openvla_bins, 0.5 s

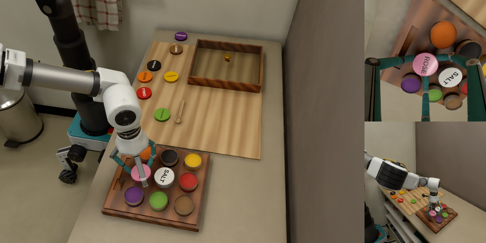R -124 154 920, 4 64 76, 98 11 -14, 52, tips 0 -32 197, 29 17 198, -27 17 198. Base. Camera 870, -1 -63 -78

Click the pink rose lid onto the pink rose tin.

128 121 118 128 128 127 56 128 89 142 175 156 154 83 155 153 128 128 128
